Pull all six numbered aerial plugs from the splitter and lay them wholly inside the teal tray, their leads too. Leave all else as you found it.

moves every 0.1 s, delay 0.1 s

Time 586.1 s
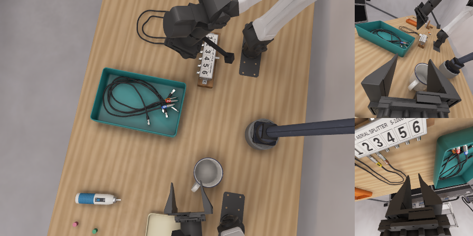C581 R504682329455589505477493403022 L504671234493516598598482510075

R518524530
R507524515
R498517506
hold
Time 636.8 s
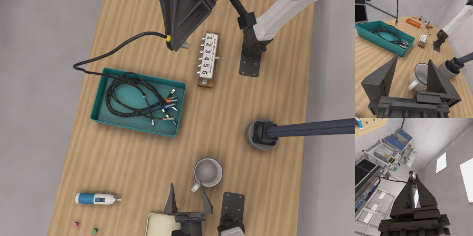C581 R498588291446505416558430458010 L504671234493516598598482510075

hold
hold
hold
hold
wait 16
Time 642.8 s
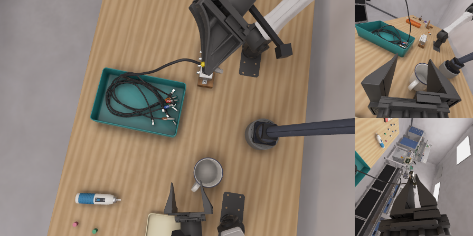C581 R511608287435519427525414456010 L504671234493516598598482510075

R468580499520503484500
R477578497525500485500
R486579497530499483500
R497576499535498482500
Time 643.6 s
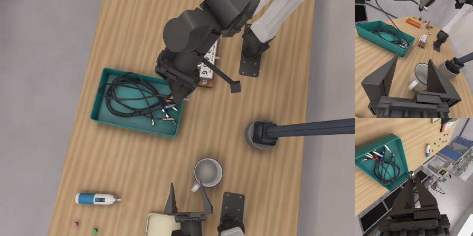C581 R499649283447567448499438422010 L504671234493516598598482510075

R495580532533495478500
R485579539525493480500
R479573540517492483500
R480565532511492488500
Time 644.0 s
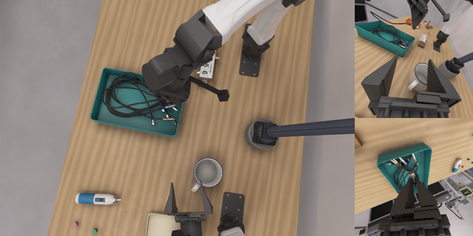C581 R497675288467591476490471405010 L504671234493516598598482510075

R485558521507492492500
R490548510504493496500
R493538503502494499500
R494525499501496501500
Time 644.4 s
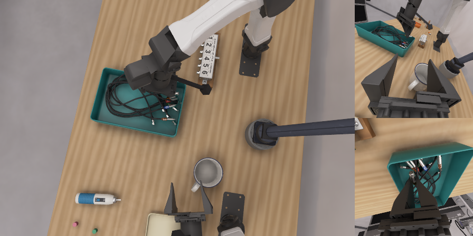C581 R493694297481597486492484402010 L504671234493516598598482510075

hold
hold
hold
hold
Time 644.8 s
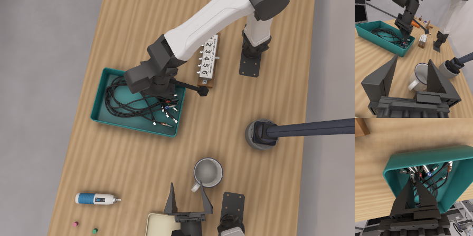C581 R492699297481597486494485401010 L504671234493516598598482510075

hold
hold
hold
hold
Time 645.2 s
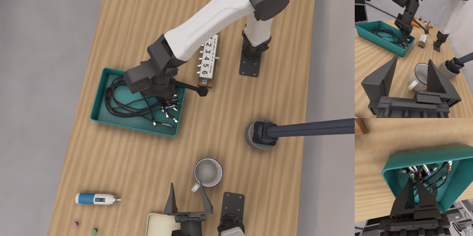C581 R492699297480597486495485401010 L504671234493516598598482510075

hold
hold
hold
hold
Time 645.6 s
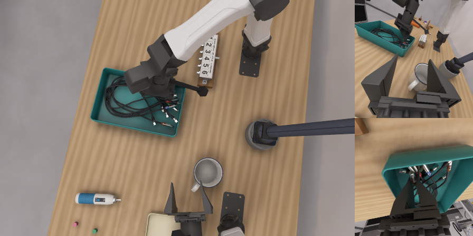C581 R492699297480597486495485401010 L504671234493516598598482510075

hold
hold
hold
hold
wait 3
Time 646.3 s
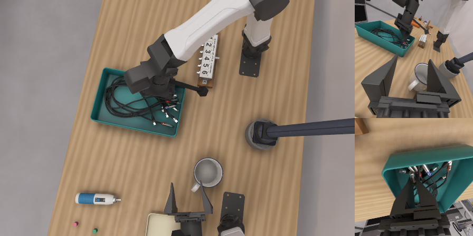C581 R491699297480597486495485401010 L504671234493516598598482510075

hold
hold
hold
hold
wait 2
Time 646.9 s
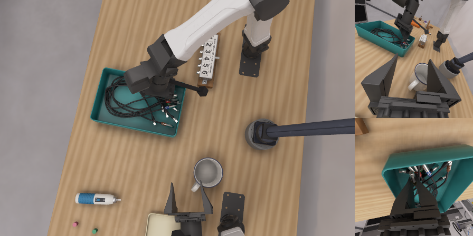C581 R491699297480597486495485401010 L504671234493516598598482510075

hold
hold
hold
hold
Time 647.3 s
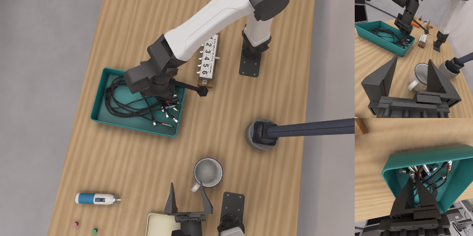C581 R491699297480597486495485401010 L504671234493516598598482510075

hold
hold
hold
hold
hold
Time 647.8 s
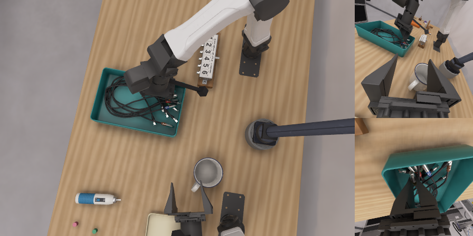C581 R491699297480597486495485401010 L504671234493516598598482510075

hold
hold
hold
hold
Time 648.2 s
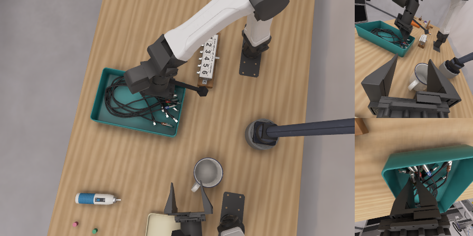C581 R491699297480597486495485401010 L504671234493516598598482510075

hold
hold
hold
hold
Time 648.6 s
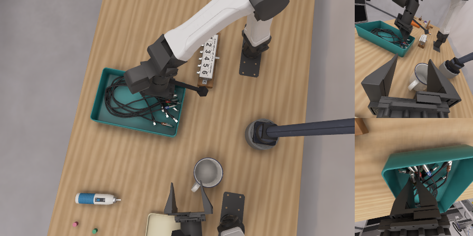C581 R491699297480597486495485401010 L504671234493516598598482510075

hold
hold
hold
hold
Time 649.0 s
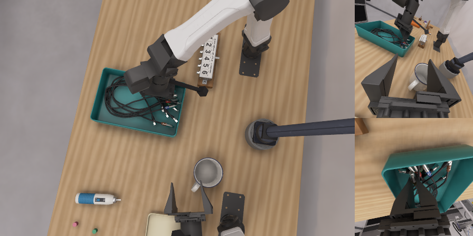C581 R491699297480597486495485401010 L504671234493516598598482510075

hold
hold
hold
hold
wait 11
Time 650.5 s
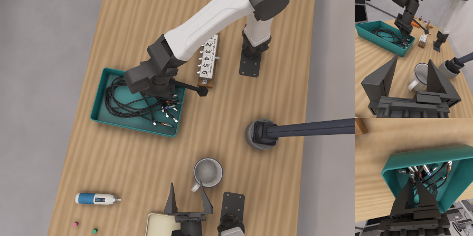C581 R491699297480597486495485401010 L504671234493516598598482510075

hold
hold
hold
hold
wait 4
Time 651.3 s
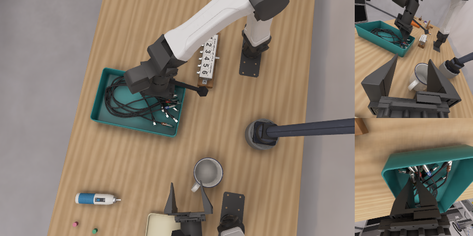C581 R491699297480597486495485401010 L504671234493516598598482510075

hold
hold
hold
hold
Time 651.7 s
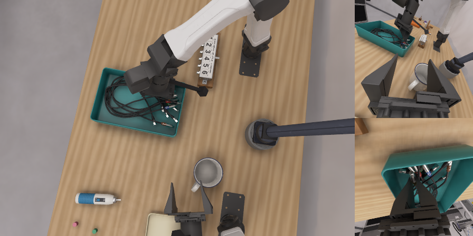C581 R491700297480597486495485401010 L504671234493516598598482510075

hold
hold
hold
hold
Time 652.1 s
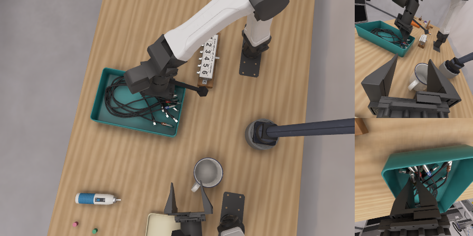C581 R491700297480597486495485401010 L504671234493516598598482510075

hold
hold
hold
hold
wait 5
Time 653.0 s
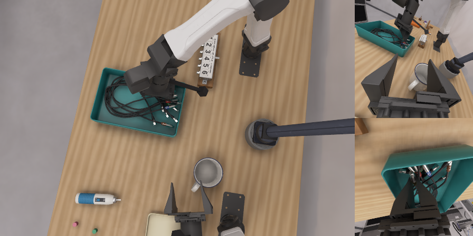C581 R491700297480597486495485401010 L504671234493516598598482510075

hold
hold
R500501501500499500512
hold
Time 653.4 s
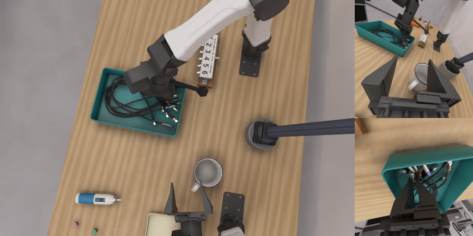C581 R491700297480597486495485401010 L504671234493516598598482510075

hold
hold
R500498499
R501493499500500501500
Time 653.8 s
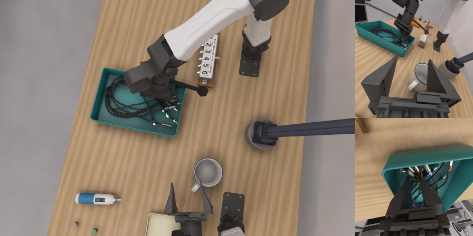C581 R491700297480597486495485401022 L504671234493516598598482510075

R501481500501500504500
R500466502502500507500
R503452505503499511507
R508443510504497515500
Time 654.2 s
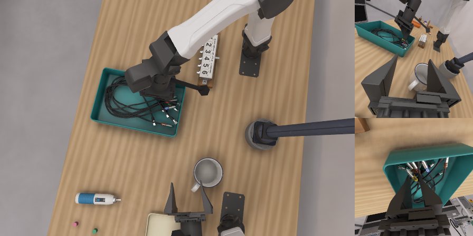C581 R491696297477596486496485401022 L504671234493516598598482510075

R519442518506494518519
R529446525508490521500
R537454531510487523513
R542461534511485524500
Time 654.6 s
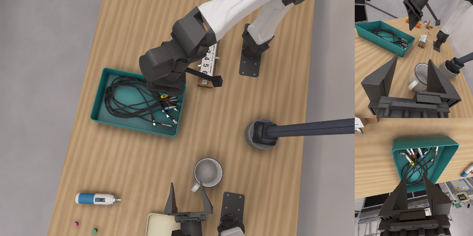C581 R496675299457589484505485401053 L504671234493516598598482510075

R537469532511486523504
R528478527510489519500
R517486520508493513500
hold
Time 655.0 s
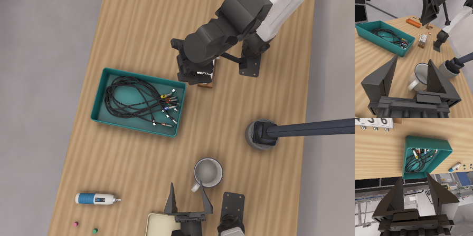C581 R507666306442580483520493402060 L504671234493516598598482510075

hold
hold
hold
R501501504
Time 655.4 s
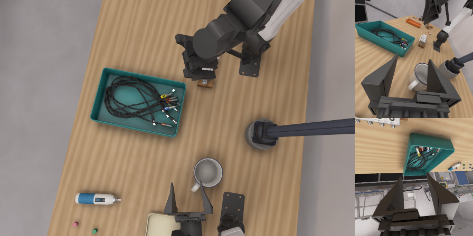C581 R508664309438576484523498403060 L504671234493516598598482510075

hold
hold
hold
hold
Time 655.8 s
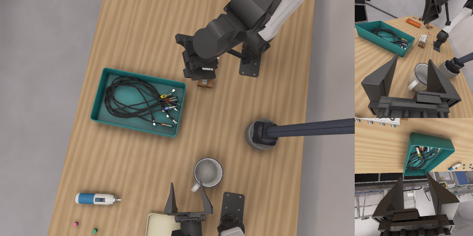C581 R508664309437576484523498403060 L504671234493516598598482510075

hold
hold
hold
hold
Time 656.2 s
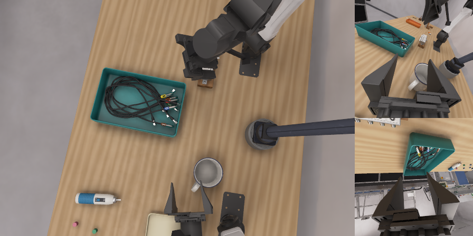C581 R508664309437576484523498403060 L504671234493516598598482510075

hold
hold
hold
hold
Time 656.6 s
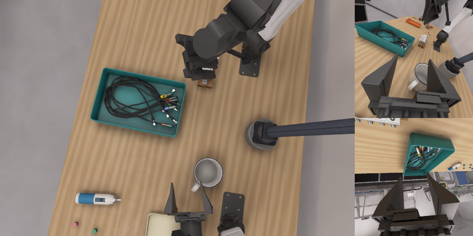C581 R508664309437576484523498403060 L504671234493516598598482510075

hold
hold
hold
hold
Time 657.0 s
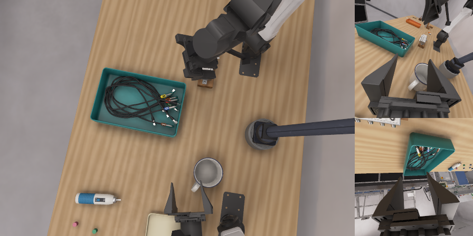C581 R508664309437576484523498403060 L504671234493516598598482510075

hold
hold
hold
hold
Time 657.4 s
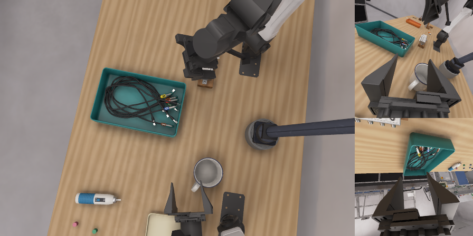C581 R508664309437576484523498403060 L504671234493516598598482510075

hold
hold
hold
hold
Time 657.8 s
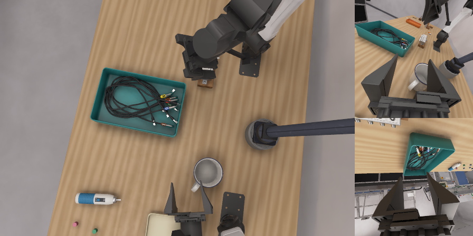C581 R508664309437576484523498403060 L504671234493516598598482510075

hold
hold
hold
hold
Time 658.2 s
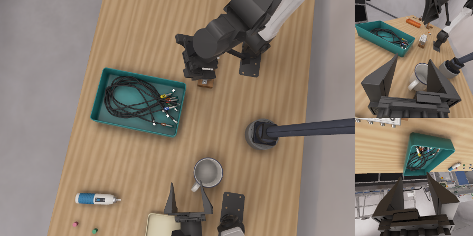C581 R508664309437576484523498403060 L504671234493516598598482510075

hold
hold
hold
hold
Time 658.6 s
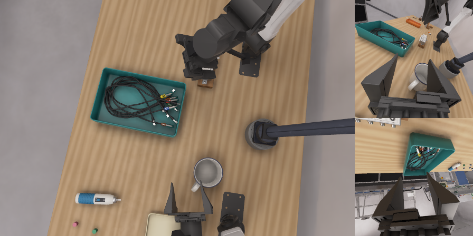C581 R508664309437576484523498403060 L504671234493516598598482510075

hold
hold
hold
hold
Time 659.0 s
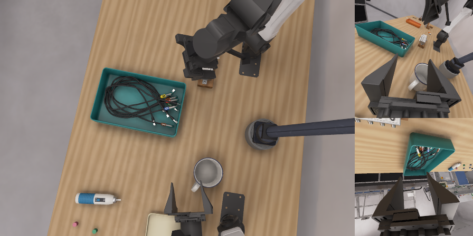C581 R508664309437576484523498403060 L504671234493516598598482510075

hold
hold
hold
hold
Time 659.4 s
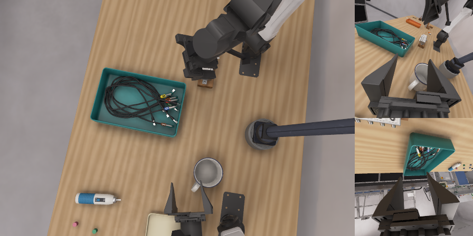C581 R508664309437576484523498403060 L504671234493516598598482510075

hold
hold
hold
hold
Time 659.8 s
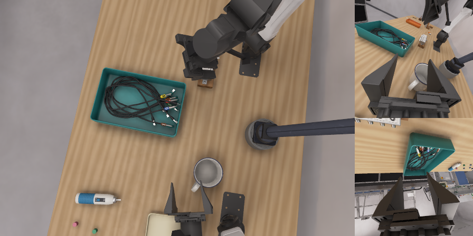C581 R508664309437576484523498403060 L504671234493516598598482510075

hold
hold
hold
hold
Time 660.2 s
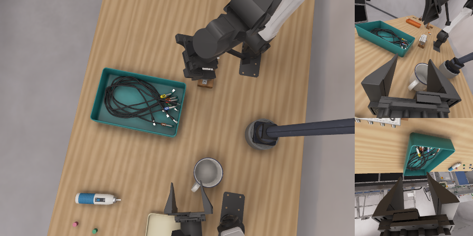C581 R508664309437576484523498403060 L504671234493516598598482510075

hold
hold
hold
hold
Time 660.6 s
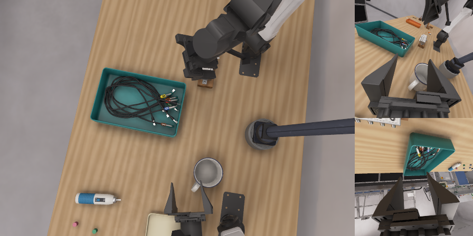C581 R508664309437576484523498403060 L504671234493516598598482510075

hold
hold
hold
hold
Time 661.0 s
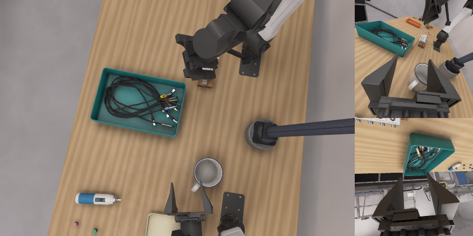C581 R508664309437576484523498403060 L504671234493516598598482510075

hold
hold
hold
hold
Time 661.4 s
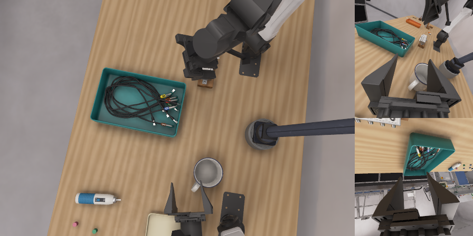C581 R508664309437576484523498403060 L504671234493516598598482510075

hold
hold
hold
hold
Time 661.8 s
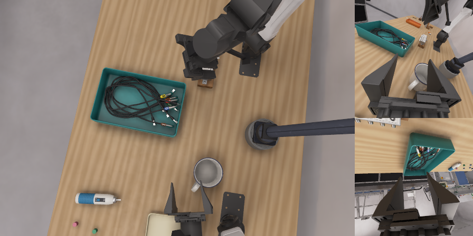C581 R508664309437576484523498403060 L504671234493516598598482510075

hold
hold
hold
hold
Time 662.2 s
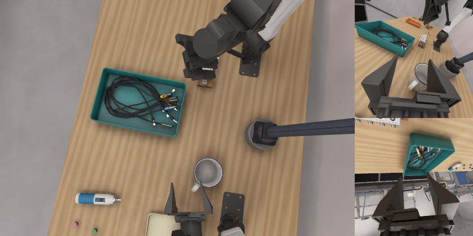C581 R508664309437576484523498403060 L504671234493516598598482510075

hold
hold
hold
hold
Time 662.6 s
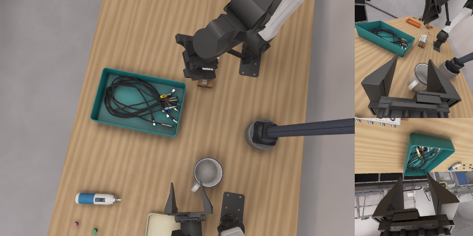C581 R508664309437576484523498403060 L504671234493516598598482510075

hold
hold
hold
hold
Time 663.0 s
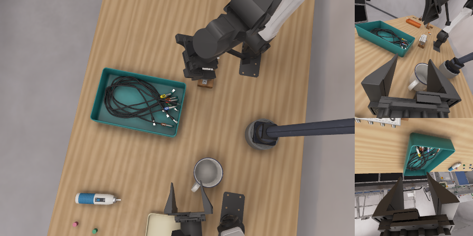C581 R508664309437576484523498403060 L504671234493516598598482510075

hold
hold
hold
hold
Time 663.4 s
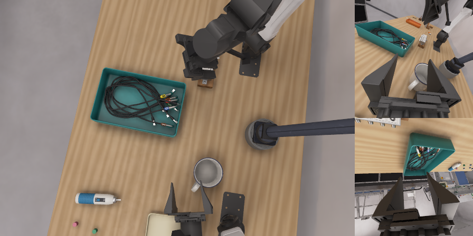C581 R508664309437576484523498403060 L504671234493516598598482510075

hold
hold
hold
hold
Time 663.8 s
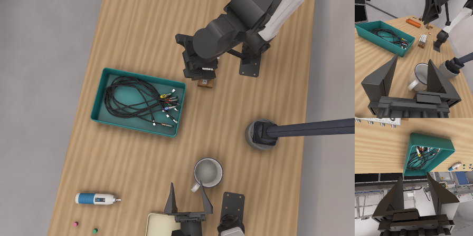C581 R508664309437576484523498403060 L504671234493516598598482510075

hold
hold
hold
hold
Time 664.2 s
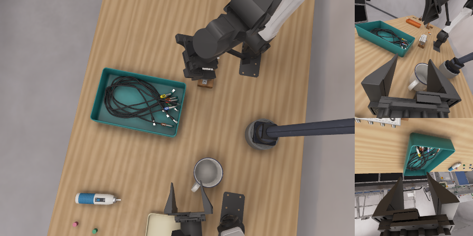C581 R508664309437576484523498403060 L504671234493516598598482510075

hold
hold
hold
hold
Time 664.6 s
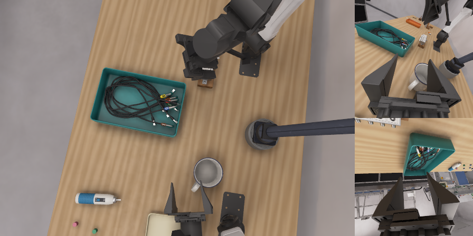C581 R508664309437576484523498403060 L504671234493516598598482510075

hold
hold
hold
hold
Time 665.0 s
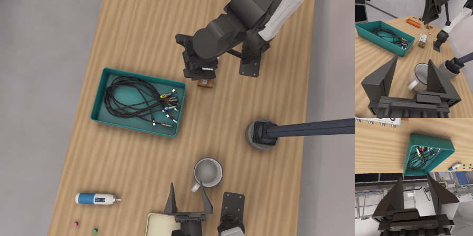C581 R508664309437576484523498403060 L504671234493516598598482510075

done
